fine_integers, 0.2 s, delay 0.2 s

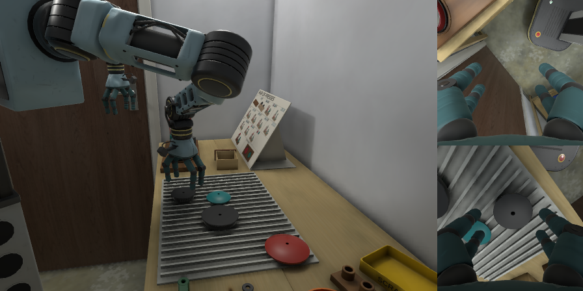R 330 -211 839, 0 0 -100, -10 99 0, 81, tips 19 -48 131, 19 48 131, -19 49 131, -19 -49 131. L 383 203 999, 0 0 -100, -97 -26 0, 80, tips 19 48 131, 19 -48 131, -19 -48 131, -19 48 131. Base. Camera -177 -793 1201, 71 62 -32, 66 -76 -1
32976,-21146,83865,1571,-31347,-5,8053,1883,-4835,13126,1857,4839,13130,-1857,4894,13104,-1857,-4905,13114,38289,20290,99917,-24912,19087,30,7986,1902,4804,13124,1857,-4802,13133,-1857,-4809,13147,-1857,4817,13141,0,0,0

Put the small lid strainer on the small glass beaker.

33144,-21029,83821,1566,-31348,-6,8090,1879,-4856,13124,1857,4876,13126,-1857,4931,13100,-1857,-4941,13110,38288,20297,99913,-24913,19087,34,8043,1904,4822,13123,1857,-4831,13123,-1857,-4844,13143,-1857,4804,13134,0,0,0
